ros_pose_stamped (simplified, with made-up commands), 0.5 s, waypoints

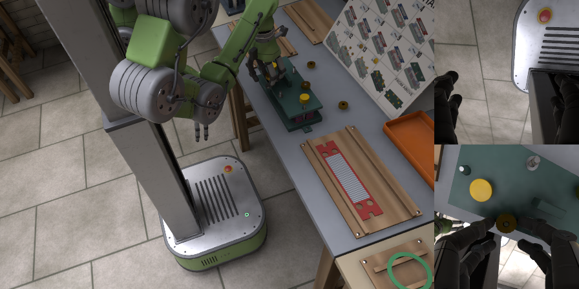R 300 -24 887, 1 0 -100, 42 -91 1, 31, tips 19 -23 147, 18 23 147, -18 23 147, -18 -24 147. L 66 215 525, -24 12 -96, -2 -99 -12, 126, tips 18 74 147, 18 -74 147, -18 -74 147, -18 74 147. Base. Camera 21 -769 1601, 7 62 -78, 94 -30 -15
right_pose: {position: {x: 0.3001, y: -0.0236, z: 0.8869}, orientation: {x: 0.977, y: 0.214, z: 0.002, w: 0.003}}
right_gripper: {position: 0.0308}
right_thumb: {thumb_x: 0.0186, thumb_y: -0.0233, thumb_z: 0.1469}
right_index: {index_x: 0.0184, index_y: 0.0235, index_z: 0.1468}
right_middle: {middle_x: -0.0184, middle_y: 0.0234, middle_z: 0.1468}
right_ring: {ring_x: -0.0184, ring_y: -0.0238, ring_z: 0.1471}
left_pose: {position: {x: 0.0660, y: 0.2148, z: 0.5254}, orientation: {x: -0.990, y: 0.000, z: 0.123, w: 0.063}}
left_gripper: {position: 0.1261}
left_thumb: {thumb_x: 0.0184, thumb_y: 0.0740, thumb_z: 0.1466}
left_index: {index_x: 0.0184, index_y: -0.0741, index_z: 0.1465}
left_middle: {middle_x: -0.0184, middle_y: -0.0741, middle_z: 0.1466}
left_ring: {ring_x: -0.0184, ring_y: 0.0741, ring_z: 0.1465}
base: {forward: 0.0000, left: 0.0000, turn_left: 0.000}

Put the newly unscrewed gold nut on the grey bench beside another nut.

right_pose: {position: {x: 0.2999, y: -0.0235, z: 0.8870}, orientation: {x: 0.976, y: 0.216, z: 0.002, w: 0.003}}
right_gripper: {position: 0.0165}
right_thumb: {thumb_x: 0.0186, thumb_y: -0.0145, thumb_z: 0.1469}
right_index: {index_x: 0.0184, index_y: 0.0163, index_z: 0.1468}
right_middle: {middle_x: -0.0184, middle_y: 0.0162, middle_z: 0.1468}
right_ring: {ring_x: -0.0184, ring_y: -0.0150, ring_z: 0.1472}
left_pose: {position: {x: 0.0664, y: 0.2148, z: 0.5256}, orientation: {x: -0.990, y: 0.000, z: 0.123, w: 0.063}}
base: {forward: 0.0000, left: -0.0002, turn_left: 0.000}
